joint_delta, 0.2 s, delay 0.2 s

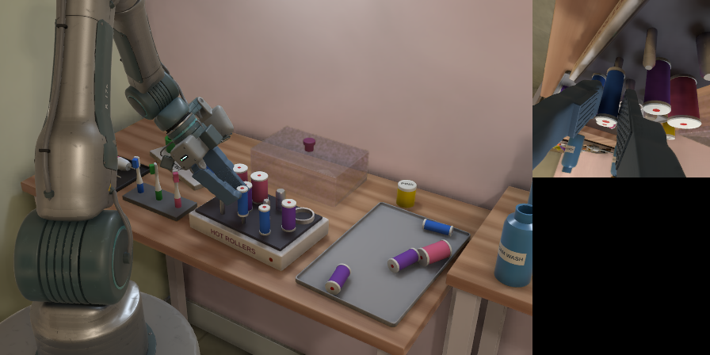R joints -32 26 123 -53 54 143, 464 87 112, 24 -60 -76, 93 36 1, 20. Torso joints 112. Base. Camera -367 -624 780, 68 53 -51, 60 -80 -2

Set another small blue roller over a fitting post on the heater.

R503524504485478525480
